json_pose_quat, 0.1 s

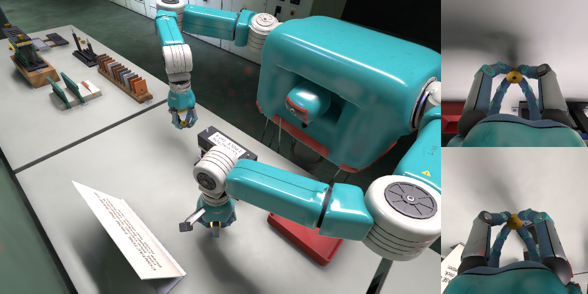R 382 -253 99, -1 -1 -100, -42 91 0, 20, tips 0 -17 123, 17 0 123, 0 17 123, -17 0 122. L 489 61 28, 0 1 -100, 81 -59 -1, 20, tips 0 16 122, 16 0 122, 0 -17 122, -17 0 122. Base. Camera 670 288 588, -45 -55 -70, -79 61 3
{"right": {"position": [0.382, -0.253, 0.099], "rotation": [0.004, 0.212, -0.977, 0.003], "gripper": 0.020, "thumb": [0.000, -0.017, 0.123], "index": [0.017, 0.000, 0.123], "middle": [0.000, 0.017, 0.123], "ring": [-0.017, 0.000, 0.122]}, "left": {"position": [0.489, 0.061, 0.028], "rotation": [0.004, -0.892, -0.451, -0.001], "gripper": 0.020, "thumb": [0.000, 0.016, 0.122], "index": [0.016, 0.000, 0.122], "middle": [0.000, -0.017, 0.122], "ring": [-0.017, 0.000, 0.122]}, "base": [0.000, 0.000, 0.000]}

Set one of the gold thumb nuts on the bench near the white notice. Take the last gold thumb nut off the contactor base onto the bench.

{"right": {"position": [0.384, -0.264, 0.076], "rotation": [0.005, -0.008, -1.000, 0.002], "gripper": 0.006, "thumb": [0.000, -0.004, 0.116], "index": [-0.003, 0.000, 0.112], "middle": [0.000, -0.003, 0.112], "ring": [0.001, 0.000, 0.112]}, "left": {"position": [0.489, 0.061, 0.017], "rotation": [-0.001, -0.893, -0.450, -0.001], "gripper": 0.005, "thumb": [0.000, 0.004, 0.116], "index": [-0.002, 0.000, 0.112], "middle": [0.000, 0.002, 0.112], "ring": [0.001, 0.000, 0.113]}}
